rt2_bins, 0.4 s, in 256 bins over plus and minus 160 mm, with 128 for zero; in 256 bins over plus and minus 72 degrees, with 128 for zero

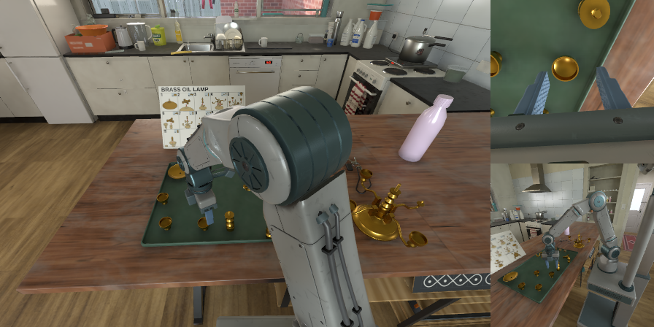R 421 270 988, 0 -1 -100, -89 -46 0, 56. Base. Camera 8 151 1542, 76 -1 -65, -1 -100 0

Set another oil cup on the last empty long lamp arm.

0 129 137 113 128 128 128 126 128 128 128
